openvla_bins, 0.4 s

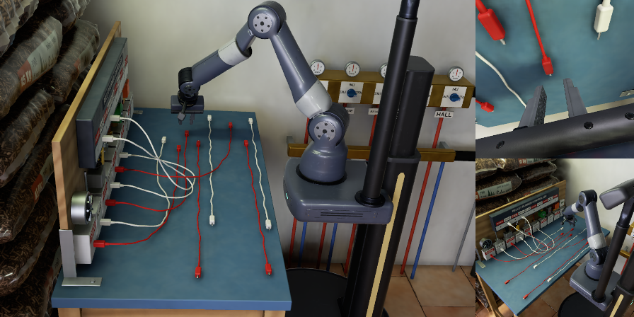R -185 -135 2015, -13 53 84, -99 1 -15, 28. Base. Camera 900, 6 -88 -47

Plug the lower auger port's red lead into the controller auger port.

130 141 135 127 140 136 51 128 128 128
